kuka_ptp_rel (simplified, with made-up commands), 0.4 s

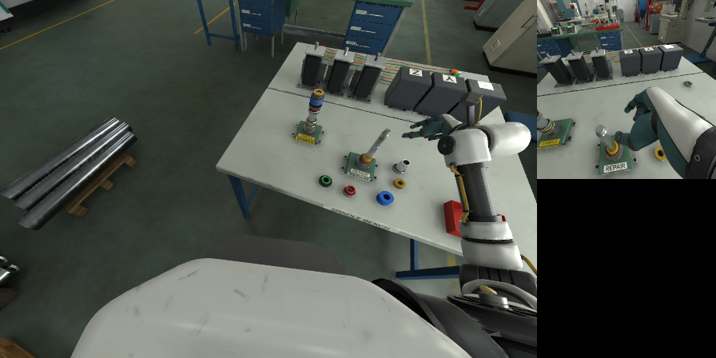R joints 13 48 104 42 -61 66, 553 -420 261, 41 50 -76, 77 -64 0, 26, tips 15 19 124, 15 76 126, 7 44 73, -10 41 65, -21 39 59. Torso joints 462. Base. Camera 58 2 698, 50 6 -86, 11 -99 0

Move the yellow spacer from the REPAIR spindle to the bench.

PTP_REL {A1 -3.61, A2 -4.28, A3 -4.29, A4 -1.09, A5 6.36, A6 -5.86}
GRIP(32.2)
SET_ring({ring_x 0.0, ring_y -1.0, ring_z 1.1})
